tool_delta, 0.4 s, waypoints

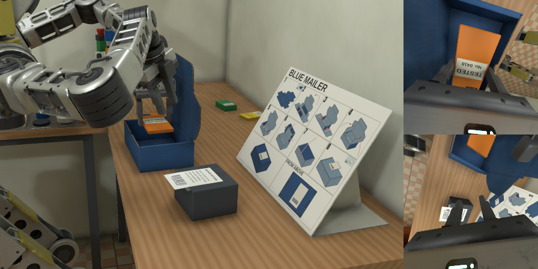R -76 314 1046, 26 94 24, 51 -34 79, 38. L -125 421 1238, 0 100 0, -95 0 -32, 72. Base. Camera 527, 1 35 94, 100 -2 0

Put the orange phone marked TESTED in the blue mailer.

R500500501500500500500 L500500577500500500495
